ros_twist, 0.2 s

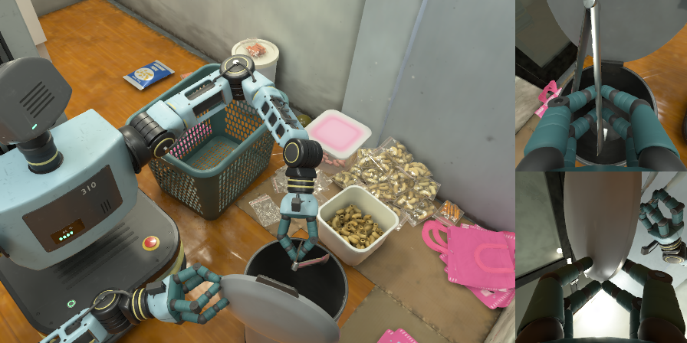R 476 86 515, 64 71 29, -72 69 -11, 29, tips 19 -18 130, 19 27 131, -19 8 127, -19 -8 127. L 507 287 437, 48 -58 -66, -83 -54 -13, 0, tips 19 5 130, 19 -8 130, -19 -6 130, -19 6 130. Camera 758 -119 1241, -45 48 -75, 72 69 2

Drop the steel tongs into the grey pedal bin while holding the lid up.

right_twist: {linear: {x: 0.000, y: 0.000, z: 0.000}, angular: {x: 0.00, y: 0.00, z: 0.00}}
right_gripper: {position: 0.015}
right_thumb: {thumb_x: 0.000, thumb_y: 0.000, thumb_z: 0.000}
right_index: {index_x: 0.000, index_y: 0.000, index_z: 0.000}
right_middle: {middle_x: 0.000, middle_y: 0.000, middle_z: 0.000}
right_ring: {ring_x: 0.000, ring_y: 0.000, ring_z: 0.000}
left_twist: {linear: {x: 0.004, y: -0.031, z: -0.185}, angular: {x: 0.00, y: 0.00, z: 0.00}}
left_gripper: {position: 0.000}
left_thumb: {thumb_x: 0.000, thumb_y: 0.000, thumb_z: 0.000}
left_index: {index_x: 0.000, index_y: 0.000, index_z: 0.000}
left_middle: {middle_x: 0.000, middle_y: 0.000, middle_z: 0.000}
left_ring: {ring_x: 0.000, ring_y: 0.000, ring_z: 0.000}
